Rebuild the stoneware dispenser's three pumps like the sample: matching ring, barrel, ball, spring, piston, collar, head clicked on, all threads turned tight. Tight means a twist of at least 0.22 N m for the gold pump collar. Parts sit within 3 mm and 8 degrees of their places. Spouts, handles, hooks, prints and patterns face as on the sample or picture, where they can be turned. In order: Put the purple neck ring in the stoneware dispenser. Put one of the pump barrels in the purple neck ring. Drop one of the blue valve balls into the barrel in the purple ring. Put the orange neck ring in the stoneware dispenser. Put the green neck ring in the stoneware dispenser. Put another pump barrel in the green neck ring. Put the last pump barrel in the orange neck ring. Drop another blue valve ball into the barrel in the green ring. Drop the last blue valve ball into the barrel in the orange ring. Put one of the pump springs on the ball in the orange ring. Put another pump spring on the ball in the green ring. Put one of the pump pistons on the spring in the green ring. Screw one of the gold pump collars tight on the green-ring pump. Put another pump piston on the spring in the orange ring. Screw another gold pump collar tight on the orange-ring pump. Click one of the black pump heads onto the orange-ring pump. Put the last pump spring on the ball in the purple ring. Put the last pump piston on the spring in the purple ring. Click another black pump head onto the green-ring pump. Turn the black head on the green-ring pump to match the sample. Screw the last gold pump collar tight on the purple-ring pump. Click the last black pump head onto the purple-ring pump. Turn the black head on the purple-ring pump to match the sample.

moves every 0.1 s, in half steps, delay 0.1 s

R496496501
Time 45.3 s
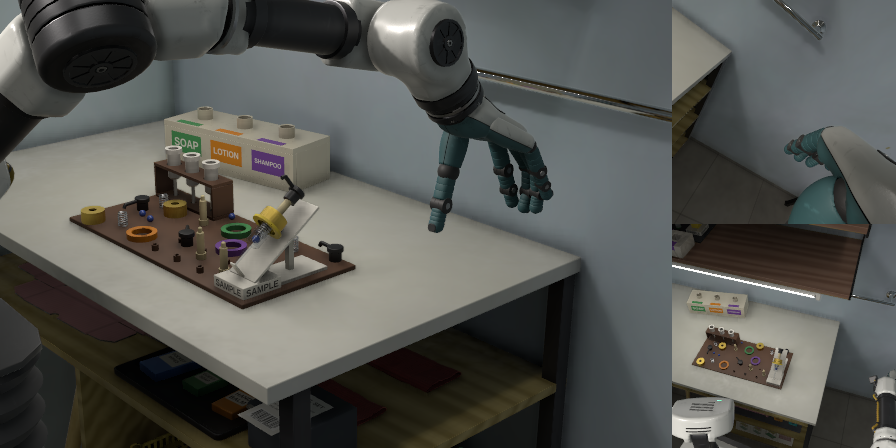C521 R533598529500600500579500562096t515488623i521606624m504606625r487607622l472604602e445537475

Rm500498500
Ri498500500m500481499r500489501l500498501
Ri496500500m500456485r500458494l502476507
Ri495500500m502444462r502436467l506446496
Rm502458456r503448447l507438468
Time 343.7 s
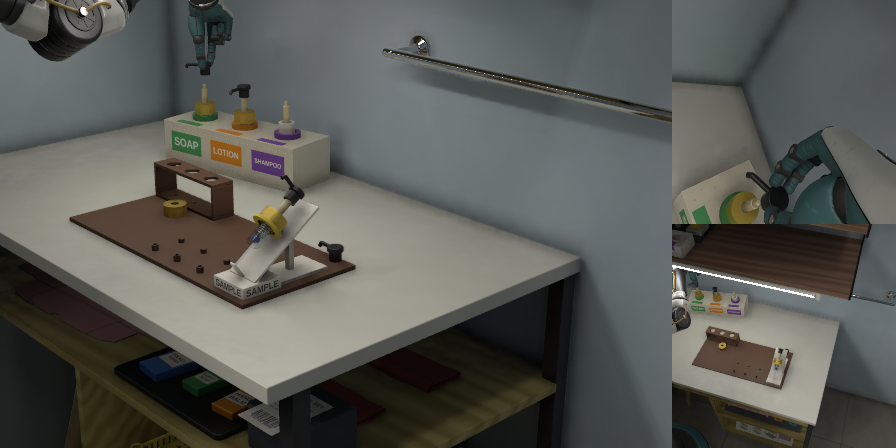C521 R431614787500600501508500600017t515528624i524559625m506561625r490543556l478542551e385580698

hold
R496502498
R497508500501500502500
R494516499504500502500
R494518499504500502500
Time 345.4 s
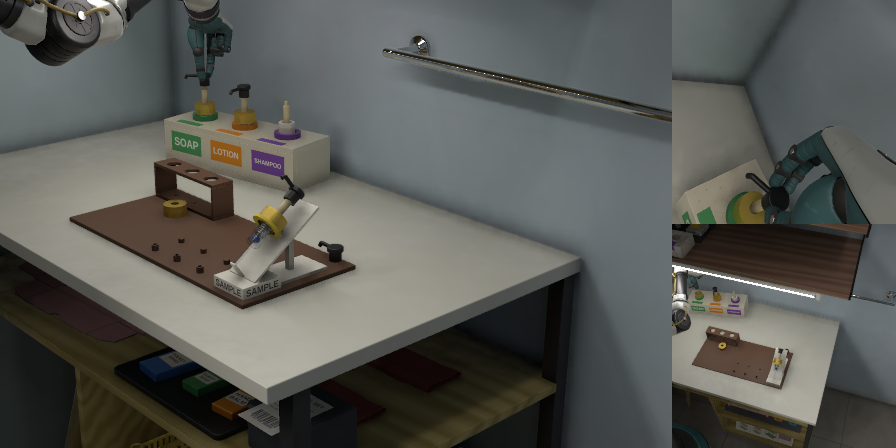C521 R431620787499600503509497600016t514528624i524558625m506560625r490543556l478542551e384582698

R494526495i497484494
R495534494
R495538494t504531488i496485494
R495538494t504532487i496487494
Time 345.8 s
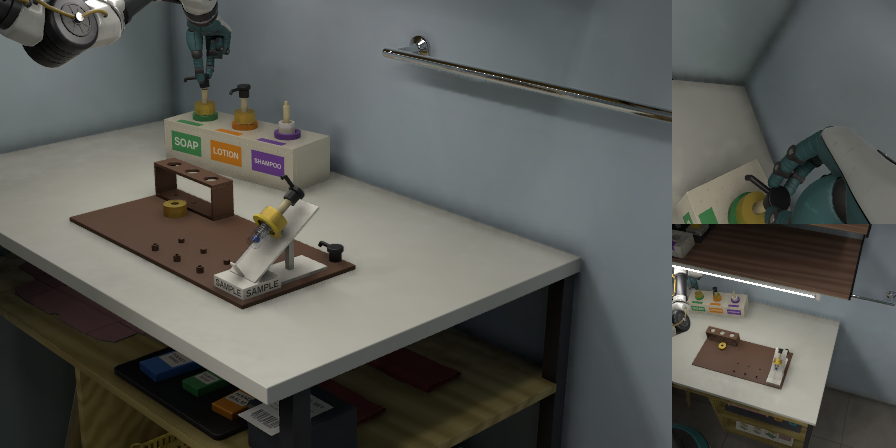C521 R430621787499600504509496600015t514528624i525556625m505559624r490543556l478542551e384583697

hold
hold
hold
hold
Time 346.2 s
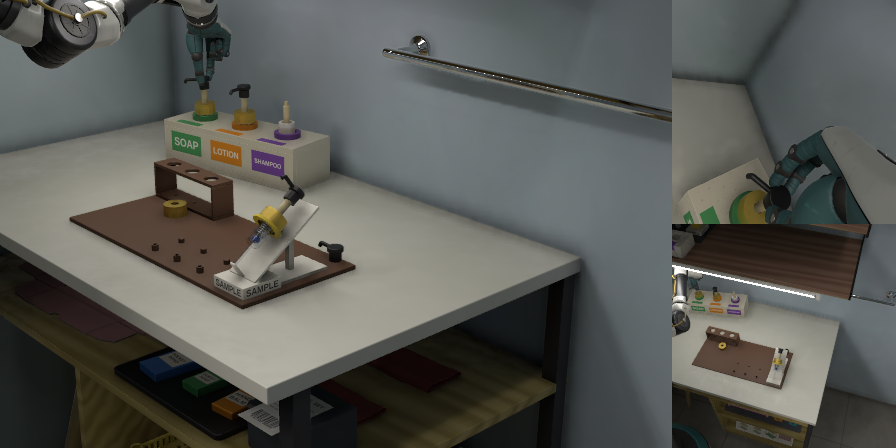C521 R430622787499600504509496600015t514529624i524558625m505560624r490543556l478542551e384583697

R495530494
R495528494
R496518495
R498508497
R499502498
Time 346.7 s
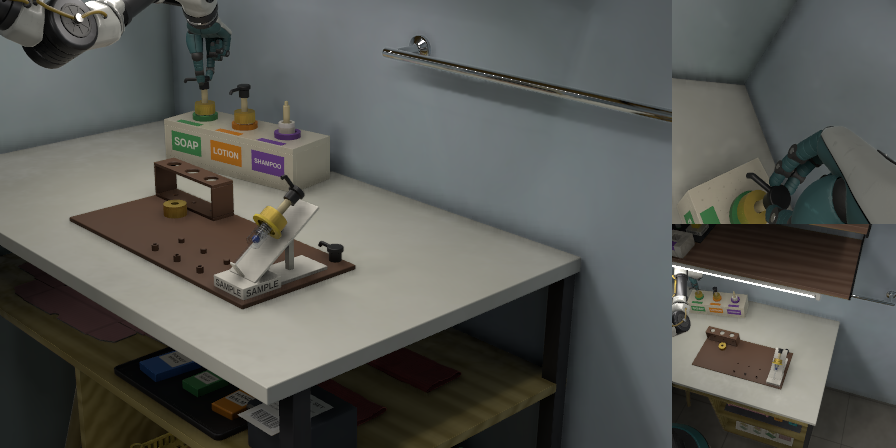C521 R430622787499600504508496600015t514529624i524558625m505561625r490543556l478542551e384583697

R499500498
R498498497
hold
hold
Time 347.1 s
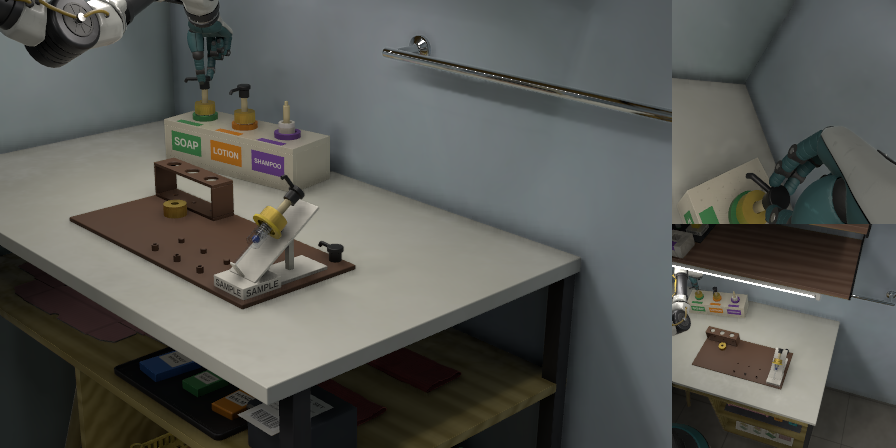C521 R431621787498600503508498600015t514529624i524558625m505561625r490543556l478542551e384583697

Rt503523492i498488496m501489495
R498496497t501508498i499496499m500496499
Rt500499500i500501500m500501500
Rt500497500i500503500m499503500
R499496496498500497500t500496500i500505500m499505500
